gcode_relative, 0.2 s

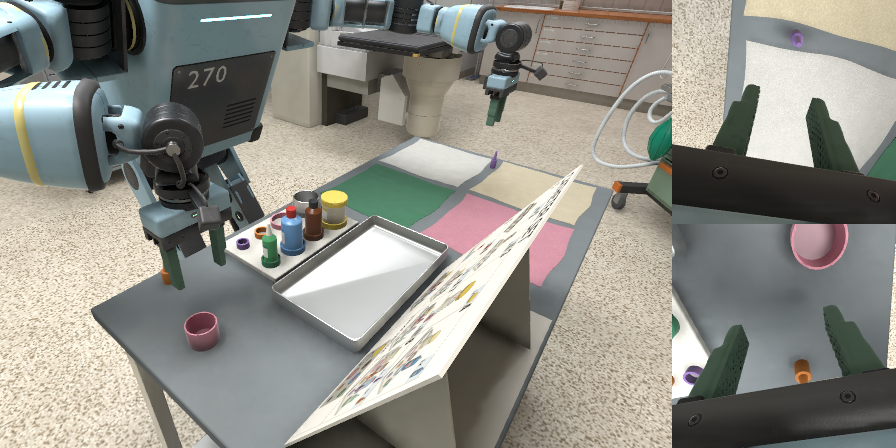R 390 -307 86, 0 0 -100, -1 -100 0, 63. L 514 576 135, 0 0 -100, -1 -100 0, 40. Base. Camera 837 -552 472, -51 67 -54, 78 62 3

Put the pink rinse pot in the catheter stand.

T1 G91 G1 X28.8 Y-23.2 Z-4.8 A0.2 B0.1 C0.0 S63.2
